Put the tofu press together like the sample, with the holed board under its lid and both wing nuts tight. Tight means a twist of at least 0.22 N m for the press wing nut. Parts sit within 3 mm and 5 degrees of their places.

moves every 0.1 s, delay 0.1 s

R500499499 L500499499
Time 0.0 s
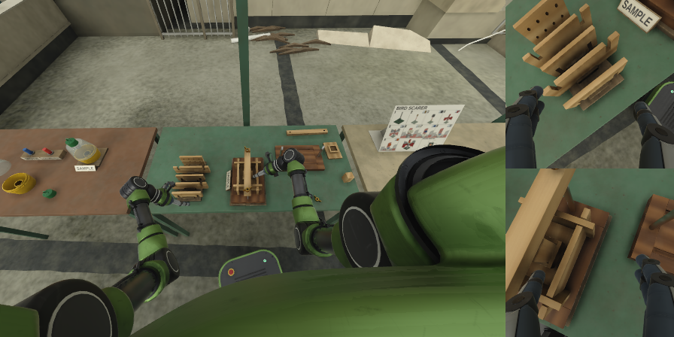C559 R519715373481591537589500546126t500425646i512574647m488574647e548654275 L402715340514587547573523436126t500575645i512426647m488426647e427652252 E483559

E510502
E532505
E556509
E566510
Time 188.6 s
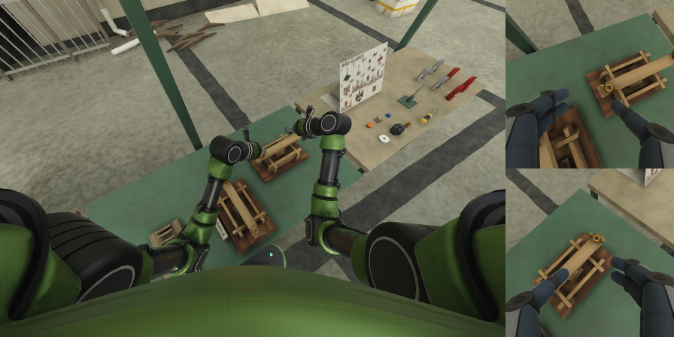C562 R552655377509586550599500483060t500461646i512538646m488538647e556651272 L496657354498586551600500505060t500539645i512462647m488462647e448654258 E500562

hold
hold
hold
hold
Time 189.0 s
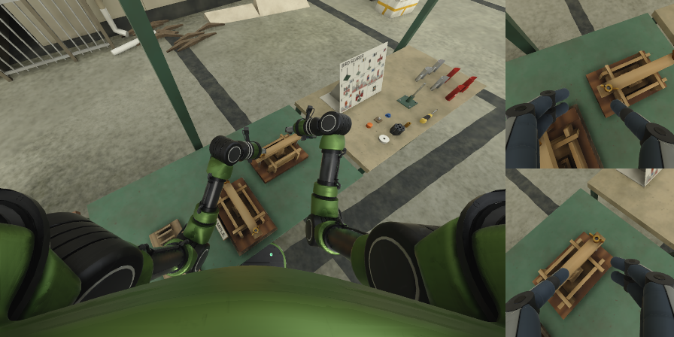C562 R552655377509586550599500483060t500461646i512538646m488538647e556651272 L496657354498586551600500505060t500539645i512462647m488462647e448654258 E500562

done
